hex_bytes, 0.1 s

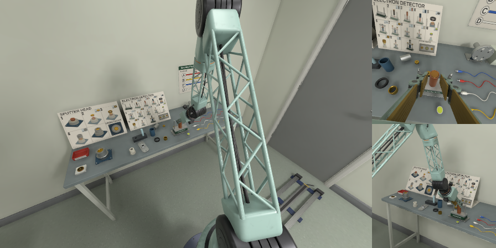R -44 643 890, -34 70 63, 87 0 49, 42. Base. Camera 776, 0 60 80, 100 0 0

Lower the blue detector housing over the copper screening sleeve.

81378975683880D7D79FF800800800
